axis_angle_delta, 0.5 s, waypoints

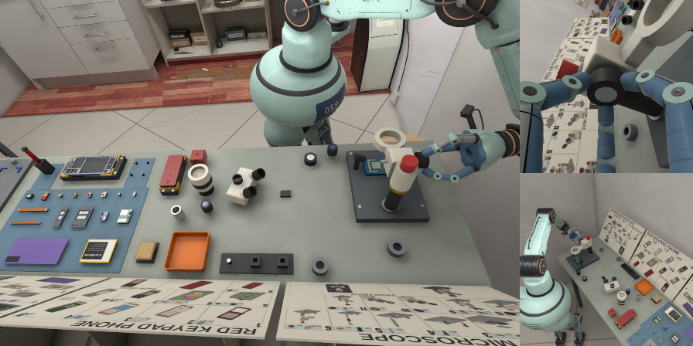R 447 -130 973, -59 -80 -9, 8 5 -100, 33, tips 0 -25 146, 21 12 146, -21 11 146. Base. Camera 549 -637 1514, -52 34 -79, 67 73 -13

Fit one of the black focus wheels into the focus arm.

position: -0.8 -0.8 0.0; rotation: -0.08 0.06 -1.00 0.5; gripper: 1.7; thumb: 0.0 0.8 -0.3; index: -0.9 -0.5 -0.3; middle: 0.8 -0.4 -0.3
base: 0.0 0.0 0.0
